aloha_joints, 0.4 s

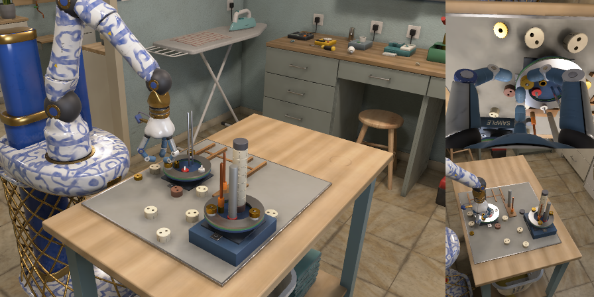R joints -24 9 -4 127 -1 45 -40, 376 107 911, -2 -3 -100, 49 87 -3, 28, tips 0 -22 131, 19 11 131, -18 12 131. Torso joints 487. Base. Camera 1228 -717 1538, -53 72 -45, 80 60 1
[-0.413, 0.165, -0.075, 2.223, -0.015, 0.779, -0.706, 0.20, 0.000, -0.022, 0.131, 0.019, 0.011, 0.131, -0.018, 0.012, 0.131, 0.487, 0.000, 0.000, 0.000]

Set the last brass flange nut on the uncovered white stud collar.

[-0.419, 0.119, -0.086, 2.441, -0.077, 0.657, -0.632, 0.26, 0.000, -0.026, 0.133, 0.022, 0.012, 0.132, -0.022, 0.013, 0.132, 0.487, 0.000, 0.000, 0.000]
